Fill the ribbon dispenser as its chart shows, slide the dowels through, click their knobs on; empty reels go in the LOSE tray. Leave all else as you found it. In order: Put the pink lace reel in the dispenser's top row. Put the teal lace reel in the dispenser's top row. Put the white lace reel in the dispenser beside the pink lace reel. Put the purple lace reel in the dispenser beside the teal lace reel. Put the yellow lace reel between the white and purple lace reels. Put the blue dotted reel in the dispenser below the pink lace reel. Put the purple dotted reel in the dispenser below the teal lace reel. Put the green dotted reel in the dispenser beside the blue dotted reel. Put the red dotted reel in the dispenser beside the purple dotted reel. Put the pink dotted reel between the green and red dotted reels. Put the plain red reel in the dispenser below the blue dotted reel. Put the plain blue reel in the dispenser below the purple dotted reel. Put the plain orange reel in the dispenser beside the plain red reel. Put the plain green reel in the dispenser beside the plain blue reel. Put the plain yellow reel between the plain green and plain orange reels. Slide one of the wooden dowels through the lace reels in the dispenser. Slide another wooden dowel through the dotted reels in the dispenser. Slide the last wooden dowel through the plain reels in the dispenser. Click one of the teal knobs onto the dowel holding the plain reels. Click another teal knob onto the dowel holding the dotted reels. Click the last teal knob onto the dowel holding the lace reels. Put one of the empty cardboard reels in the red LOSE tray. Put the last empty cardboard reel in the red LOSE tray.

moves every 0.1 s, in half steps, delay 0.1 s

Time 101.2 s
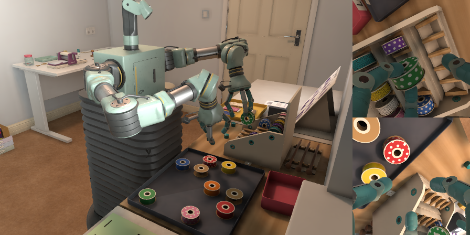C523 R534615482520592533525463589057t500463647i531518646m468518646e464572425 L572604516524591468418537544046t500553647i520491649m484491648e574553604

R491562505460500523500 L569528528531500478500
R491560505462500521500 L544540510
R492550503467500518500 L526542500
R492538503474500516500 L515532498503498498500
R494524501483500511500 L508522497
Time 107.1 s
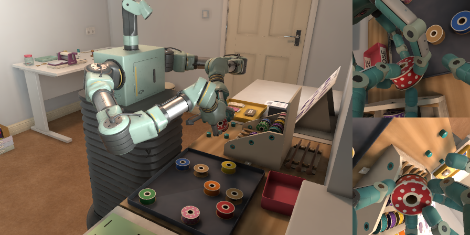C523 R541606488537571560514432572049t500468646i528517646m472516646e458585424 L540604496497566425407526526052t500553647i521488647m479488647e575575601

L497500499
L497498499
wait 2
Li497502501m503502501
hold
Lm504502500
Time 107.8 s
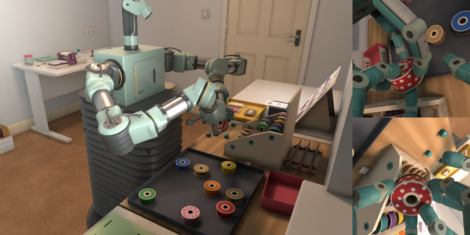C523 R541606488537570561514431571049t500468646i528517646m472516646e458585424 L540604496497566425407527526051t500553647i521488647m479488647e575575600

Li496502500m505503499
Li496502500m506503499
Li495501500
Li494502499m507502498
Li492502497m508502497
Li491501497
Lm509501497
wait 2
Rt500505499i493496498m506496498
Rt500501500i499500500m501500500
Rt500499500i501501500m499501500
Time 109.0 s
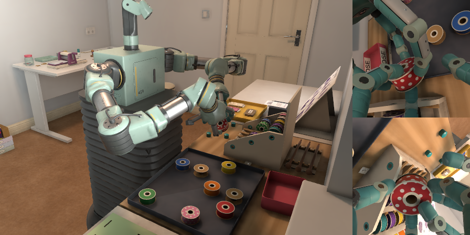C523 R541606488537570561514431571049t500468646i528516646m472516646e458585424 L540604496498566425407527526046t500553647i518490649m483490648e575575600

Rt500498500i502501500m498501500
Rt500498500m498501500
Ri501501500
hold
hold
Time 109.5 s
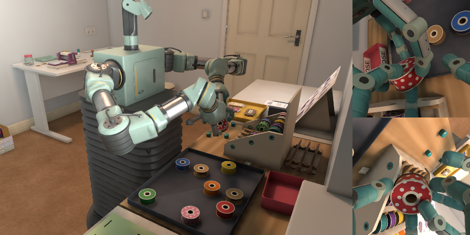C523 R541606488537570561514431571055t500465647i531518647m470518646e458585424 L540604496497566425407527526046t500553647i518490649m483490648e575575600

R496494498t500499500
R493488493m499500500
R485478479498500501500 L502498503
R475468459496498500500 L506500506502500499500
R464472435490496504500 L520502513507500493500
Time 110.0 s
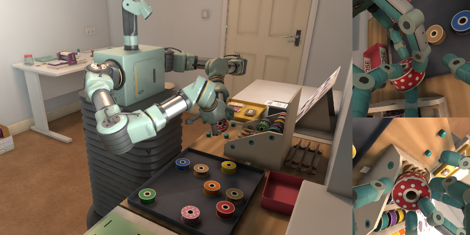C523 R540604487537570561514431572056t500464647i531518647m469518646e457584424 L540604496497566425407527526046t500553647i518490649m483490648e575575600

R456486410483492506500 L538502519518500487500
R449510388474488511500 L561498526528500480500
R446536371466484514500 L582494529539500476500
R444552360460482515500 L595490533546500472500
R444562356457480517500 L601488534551500468500
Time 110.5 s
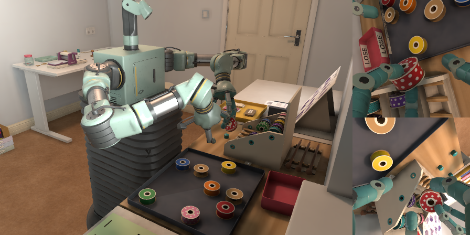C523 R531605466529581551512444582056t500464647i531518647m469518646e449578420 L550605500505577436410532531046t500553647i518490649m483490648e575568602

R444564356455480518500 L601488534551498468500
R444564353453480520500 L600490532551498468500
R443566354453480520500 L590500527544498473500
R443566354455480518500 L575514519536500478500
R444564360457482517500 L556528510524500485500
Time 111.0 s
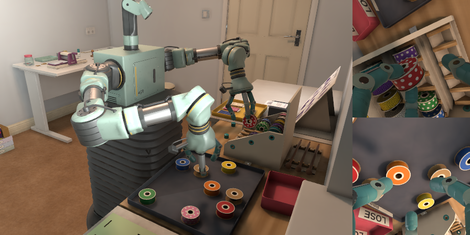C523 R520619436513595527504472596056t500464647i531518647m469518646e443576418 L571605507523591465417537542046t500553647i518490649m483490648e574554597

R447560368458482516500 L539540502
R454550387463486516500 L524540497
R465538413471488511500 L514534496
R478522445481492507500 L508522497
R488512472
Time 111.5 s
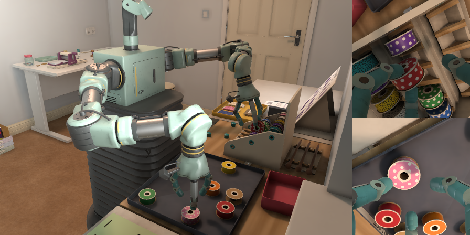C523 R511630412501600504495497600056t500464647i531518647m469518646e440578418 L578612507527592472419537546046t500553647i518490649m483490648e574556593

hold
hold
hold
R499496503
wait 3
R500494504 L499496503
hold
hold
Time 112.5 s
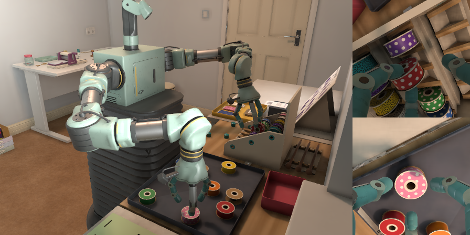C523 R510631409500600500494500600056t500464647i531518647m469518646e439579418 L578613507527592472419537545046t500553647i518490649m483490648e575557593

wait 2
R499502503 L499500503
R499508503 L499504503
R499520503 L498512504
R501530502 L498518504
R501536502 L498522504500502500500
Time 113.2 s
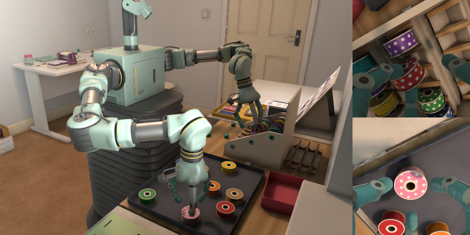C523 R510633409500600500494500600056t500464647i531518647m469518646e440580418 L578614507527592472419538545046t500553647i518490649m483490648e575558593

R499538503 L498524504
R499530503 L497520502
R499524503 L498514501
R499512503
hold
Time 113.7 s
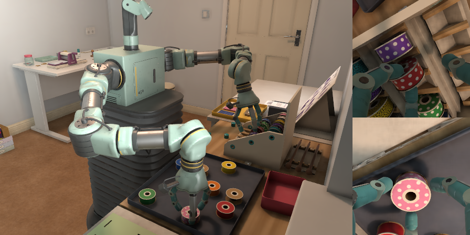C523 R510640409500600501494499600056t500464647i531518647m469518646e440584419 L578618507527592472420537546046t500553647i518490649m483490648e575561593

hold
hold
hold
Li503498500m497498500
Li504498500m496498500
hold
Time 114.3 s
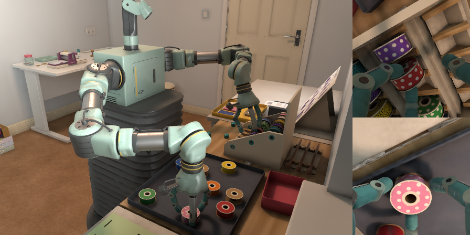C523 R510641409500600500494500600056t500464647i531518647m469518646e440584419 L578619507527592472420537546047t500553647i519490649m482490648e575561593

hold
Li500500499m500500499
Lm500500499
Li500499499m500499499
Li500499499
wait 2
Rt500505500i496498500m503498500 L496488505
Rt500506500i496497500m504498500 L494476506
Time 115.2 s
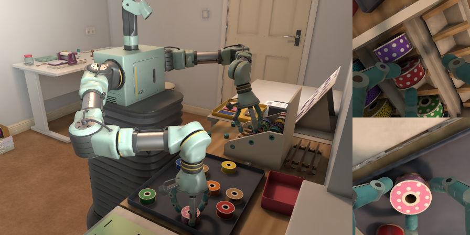C523 R510641409500600500494500600056t500464647i531518647m469518646e440584419 L578619507527592472420537546052t500553647i521488647m479488647e575561593

R499494503t500506500i496497500m504498500 L489454509
R499488503t500502499i499499499m501499500 L483438511497500502500
R500470504t500505498i493496498m506496498 L473434510491500505500
R501450509502502499500t500510496i487493495m511493496 L462440507486500508500
R508432528506504499500t500512496i485491495m514491495 L452456502481500512500e501502525
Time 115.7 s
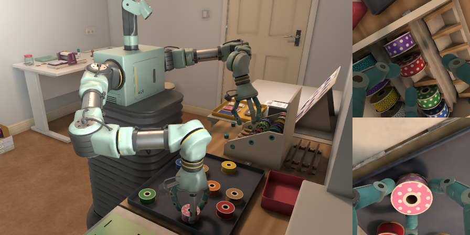C523 R510639410500600501494499600050t500468647i528517647m471517646e440584419 L575610508525592469419537545052t500553647i521488647m479488647e575556595

R518424552513506494500 L445468499476500515500e502514527
R534428585523510491500m514492495 L440480495474500519500
R543436612530512488500 L437482494471500518500
R552444633537516487500 L436484492469500519500
R553450643538518486500 L436484492469500519500
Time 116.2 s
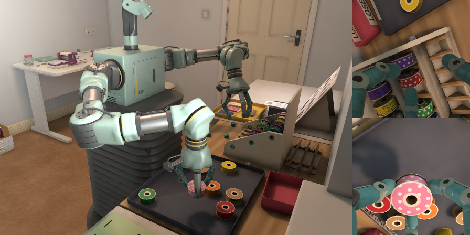C523 R516626423506599513500487599048t500468646i528517646m472516646e442577418 L564604507516588455415536539052t500553647i521488647m479488647e575557600

R556452647540518485500 L436484492469500519500
R556452647540518485500 L436484492472500520500
R556452647542518484500 L436484492472500520500
R556454647542518484500 L435484491471500518500
R554454648542518484500 L437488490471500518500
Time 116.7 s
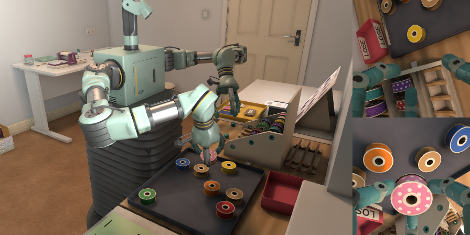C523 R527616453519591537509461592048t500468646i528517646m472516646e448577419 L551601504505578438411532532052t500553647i521488647m479488647e575562605

R554454648539518483500 L440490487471500518500
R551456640537516484500 L450498484476500515500
R547460629535514485500 L461504479481500512500
R537468602530512488500 L473514472
R526476573523510491500 L484520470
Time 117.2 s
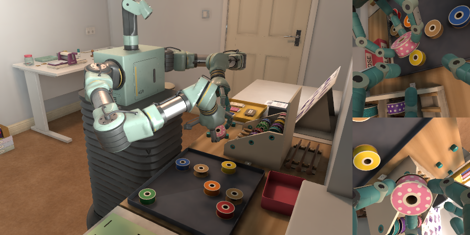C523 R538608481533576556514438577048t500468646i528517646m472516646e456582423 L541600501498567426407527527052t500553647i521488647m479488647e575570606

R515484543 L490520473
L496514482
L496508490
L498502497
hold
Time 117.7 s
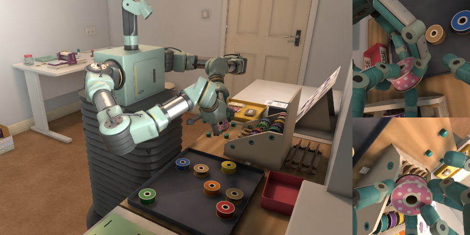C523 R541606488537571560514432572048t500468646i528517646m472516646e459585424 L540604496498566425407527526052t500553647i521488647m479488647e575574601

R498498501
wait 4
R497498499 L497498499
hold
hold
R498498501
hold
hold
Li497502501m503502501
hold
Lm504502500
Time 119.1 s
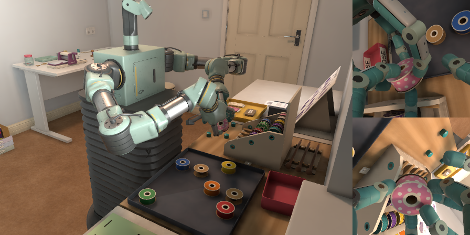C523 R541606488537571560514432572048t500468646i528517646m472516646e459585424 L540604496498566425407527526051t500553647i521488647m479488647e575575600

Li495503499m505503499
Li495503499m505503499
Li495503499
R498498501 Li494503498
Li492503497
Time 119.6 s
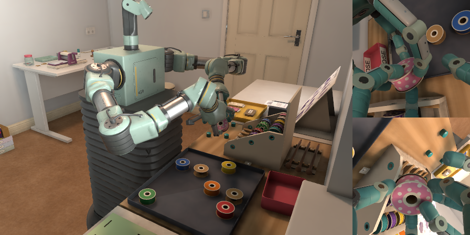C523 R541606488537571560514432572048t500468646i528516646m472517646e459585424 L540604496498566425407527526047t500553647i517491648m481490649e575575600

Li492502497
Li492502497
Li491501497
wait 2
Rt500505499i493496498m507496498
Rt500499500i499500500m501500500
Rt500499500i501501500m499501500
Rt500498500i502501500m497501500
Rt500498500
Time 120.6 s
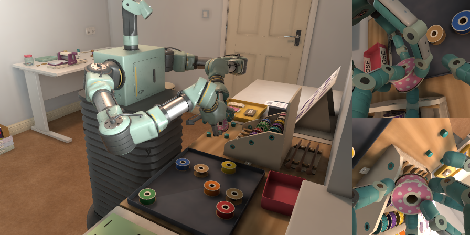C523 R541606488537571560514432572051t500467647i530517647m471518646e459585424 L540604496498566425407527526046t500553647i516491648m480491649e575575600

Ri501501500
Rm500500499
Rm501500500
R496494498
R493488493
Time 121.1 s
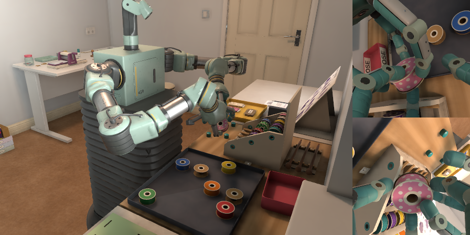C523 R541606488537571560514432572055t500465647i531518647m470518646e459585424 L540604496498566425407527526046t500553647i515491648m479491649e575575600

R486476478 L500498504
R479468462497500502500 L507500507502500499500
R475472438491498505500m499500500 L521502515510500494500
R478488415483498511500t500499500 L543502528520500487500
R484512395475496513500 L568498538534500479500
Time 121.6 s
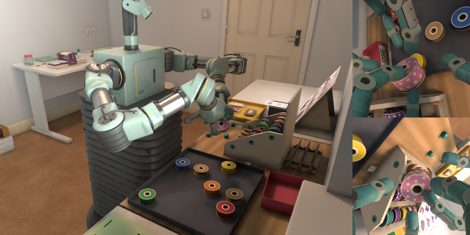C523 R538602481536573558515434574055t500465647i531518647m470518646e455582422 L542604497499568427408527527046t500553647i515491648m479491649e575574601

R491536379467496518500m499500500 L592494546546500472500
R494552372462496521500 L608490553554500466500
R496560368460496523500 L615488556558500464500
R497564366458496524500 L615488556560500463500
R497564366458494524500 L612492555558500464500
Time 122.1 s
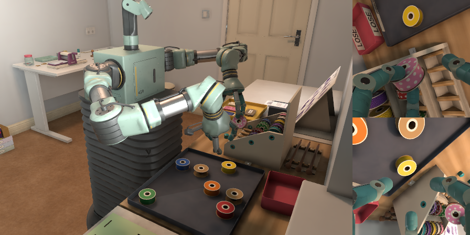C523 R537611456524588541520455587056t500464647i531518647m469518646e454576421 L561605507514586452414535538046t500553647i515491648m479491649e575559603

R497564366458494524500 L601500546551500468500
R497564366458494524500 L584514533539498476500
R497562370458496524500 L561528519527498483500
R499560376460496523500 L542538507
R497550396465496519500 L525540499
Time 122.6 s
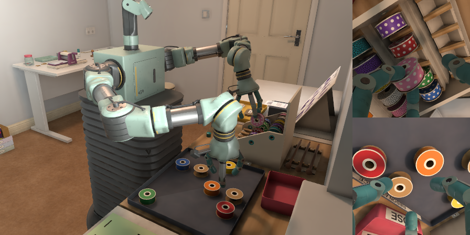C523 R536625428508599515521483596056t500464647i531518647m469518646e461574424 L580607515530593479420537548046t500553647i515491648m479491649e574550598

R497538422473498514500 L515532498
R497524450482498509500 L506522499
L502510499
R498502489
R498498497497500499500
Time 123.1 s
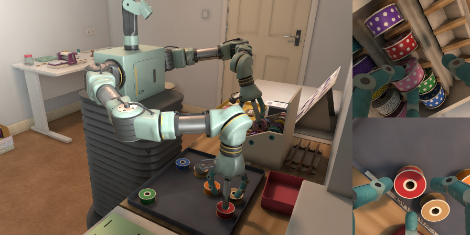C523 R536631415499600501520499598056t500464647i531518647m469518646e466576427 L583613515532593480421537549046t500553647i515491648m479491649e574554596

R498498501
hold
hold
R498502501 L498500501
R498508501 L498504501500498500500
R499520503 L498512501498496501500
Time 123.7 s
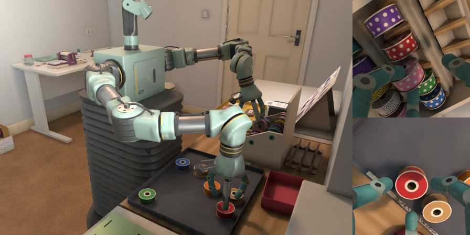C523 R536632414500600500520500598056t500464647i531518647m469518646e466576427 L583613515532593480421537548046t500553647i515491648m479491649e574554596

R499530503 L497518499497494499500
R499536503 L497522499496492500500e503528493
R499536503 L497522499496492500500
R499530503 L497518499497492502500
R498522504 L498514501
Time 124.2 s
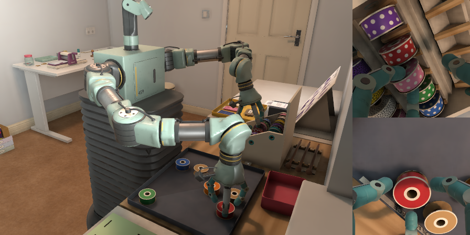C523 R536638414500600500520500598056t500464647i531518647m469518646e466580427 L582617514532593480419538544046t500553647i515491647m479491649e575557595

R499512503
L498502501
Li498502499
Li497503498
Li495503498
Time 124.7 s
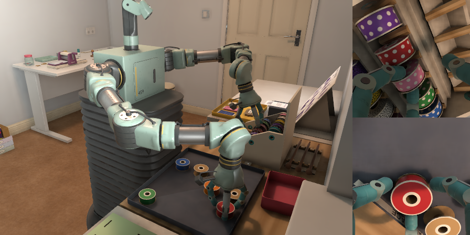C523 R536641415500600500520500598056t500464647i531518647m469518646e467582428 L583619514532593480418537542046t500553647i515492647m479491649e575559595

Li493502497
Li491501497
Li501497500m499495500
Li502497500m500494500
Lm500493500
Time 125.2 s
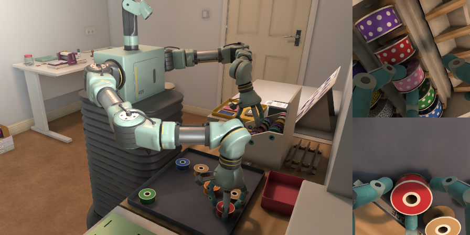C523 R536641415500600500520500598056t500464647i531518647m469518646e467582428 L583619514532593480417537542047t500553647i516492647m479489649e575559595

Li503498499m499494499
Li504500499m498497499
Li505499500m497501499
Li503500501m499504499
Lm501505498
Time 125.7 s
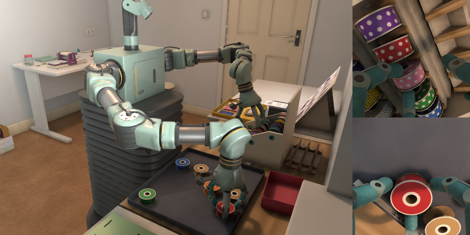C523 R536641415500600500520500598056t500464647i531518647m469518646e467582428 L583619514532593480418537542053t500553647i521490647m477483648e575559595

Lm502504498
Li499500500
Lm501501500
hold
hold
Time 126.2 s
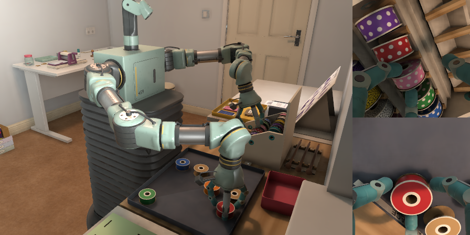C523 R536641415500600500520500598056t500464647i531518647m469518646e467582428 L583619514532593480418537542051t500553647i521490647m479488646e575559595

Rt500505500i495497500m504498500 L495488503
L493476504
R497494502t500505500i495497500 L487454506498500501500
R497488502t500502500i497498499 L478438506497500502500
R498470504t500506498i492495497m507495498 L466432502490500506500i500499500
